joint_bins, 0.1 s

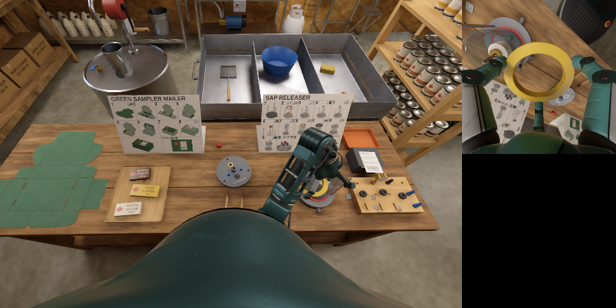R joints 33 22 112 -30 -103 -146, 399 -276 234, -1 0 -100, -12 99 0, 113, tips 0 -65 153, 57 33 153, -54 31 153. Torso joints 779. Base. Head 1 57. Camera 100 2 860, 54 1 -84, 3 -100 0

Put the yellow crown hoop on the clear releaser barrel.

132 140 108 128 135 131 169 128 128 128 128 128 128 128 128 128 128 128 128 128 128 128
